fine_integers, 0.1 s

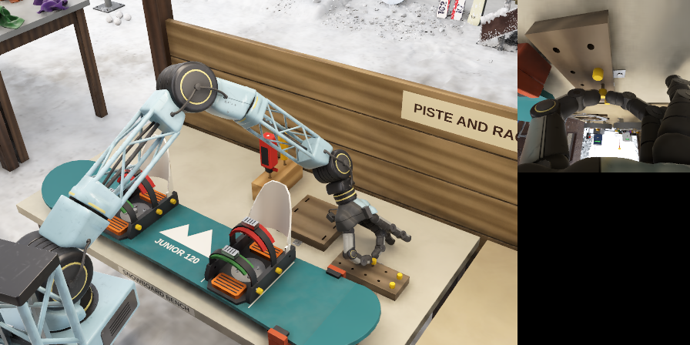R 596 -581 46, -28 -50 -82, 89 -46 -2, 7, tips 0 -17 158, 30 109 168, 0 13 161, -30 115 165. Base. Camera -652 -810 1239, 75 33 -58, 36 -93 -6
59640,-58059,4633,23448,14341,-7499,692,0,-1738,15815,3034,10870,16830,0,1283,16059,-3034,11535,16503,0,0,0

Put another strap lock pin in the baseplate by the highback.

59264,-57426,5894,23741,14653,-6832,0,0,-1434,15645,3034,10927,16801,0,940,15854,-3034,11656,16427,1,-1,5
